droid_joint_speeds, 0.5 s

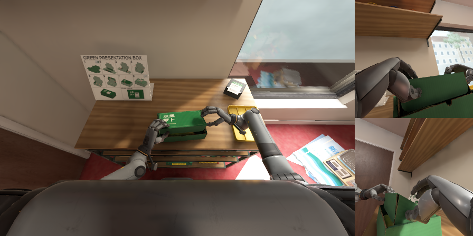R joints 5 30 -4 78 131 -82 -67, 459 -155 926, -15 91 -38, 50 41 76, 45, tips 16 16 123, 26 77 125, 6 77 125, -15 77 121. L joints -16 48 -51 124 66 34 -22, 397 56 934, 61 -67 -43, -62 -7 -78, 24, tips 18 -26 123, 25 -65 124, 6 -69 125, -16 -83 121. Torso joints 750. Base. Head 0 58. Camera 118 0 1490, 53 0 -85, 0 -100 0

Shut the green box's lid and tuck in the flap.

[0.00, 0.00, 0.00, 0.00, 0.00, 0.00, 0.00, 0.54, 0.001, 0.002, 0.000, 0.000, 0.000, 0.000, 0.000, 0.000, 0.000, 0.000, 0.000, 0.000, -0.02, -0.08, -0.05, -0.08, -0.09, 0.11, -0.10, 0.71, -0.001, 0.008, 0.001, 0.000, -0.004, 0.000, 0.000, -0.003, 0.000, 0.000, 0.000, 0.000, 0.000, 0.000, 0.000, 0.000, 0.00, 0.00]
